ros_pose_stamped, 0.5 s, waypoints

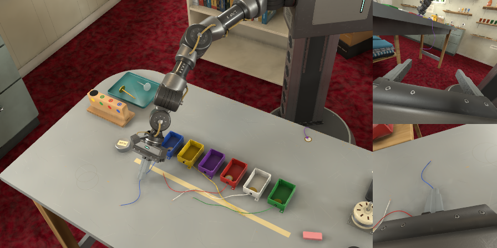R 635 -805 877, 55 -41 -73, -60 -80 0, 0. L 474 137 744, -14 -98 -13, -99 14 -3, 110. Camera 1514 -609 2062, -68 -2 -73, 7 99 -8
right_pose: {position: {x: 0.6353, y: -0.8045, z: 0.8774}, orientation: {x: 0.881, y: -0.296, z: 0.350, w: 0.117}}
right_gripper: {position: 0.0000}
left_pose: {position: {x: 0.4735, y: 0.1373, z: 0.7445}, orientation: {x: 0.484, y: -0.573, z: 0.441, w: 0.492}}
left_gripper: {position: 0.1100}

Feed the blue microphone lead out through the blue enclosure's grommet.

right_pose: {position: {x: 0.6432, y: -0.8097, z: 0.8776}, orientation: {x: 0.878, y: -0.294, z: 0.358, w: 0.122}}
left_pose: {position: {x: 0.4737, y: 0.1374, z: 0.7444}, orientation: {x: 0.484, y: -0.573, z: 0.441, w: 0.492}}
